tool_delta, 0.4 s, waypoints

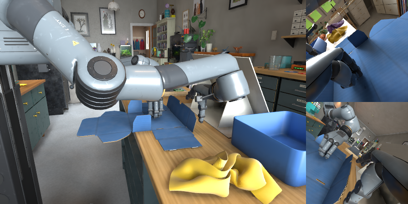R 160 219 695, -11 86 50, -19 -51 84, 96, tips 17 -13 122, 29 104 124, 6 107 125, -18 107 121. L -7 280 779, 0 100 -1, -22 1 98, 0, tips 13 -46 119, 23 -45 122, 6 -54 123, -13 -51 121. Base. Camera 1096, 0 27 96, 100 1 0

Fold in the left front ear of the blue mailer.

R526495504500498503500t500500500i500501500m500500500r500500500 L499505511499500500500t508475486i498516491m500508497r500500500 B500500500
